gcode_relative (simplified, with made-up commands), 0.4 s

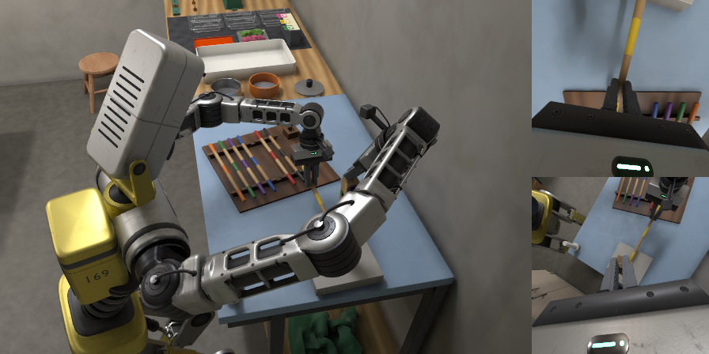R 496 -130 318, -24 49 -84, 89 45 1, 8. L 551 103 74, -5 -20 -98, -97 23 0, 10. Base. Camera -23 -724 1005, 34 66 -68, 89 -45 0

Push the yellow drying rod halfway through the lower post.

T1 G91 G1 X0.0 Y0.0 Z0.0 A0.0 B0.0 C0.0 S0.0
T2 G91 G1 X-1.8 Y-9.6 Z0.0 A0.0 B0.0 C0.0 S0.4
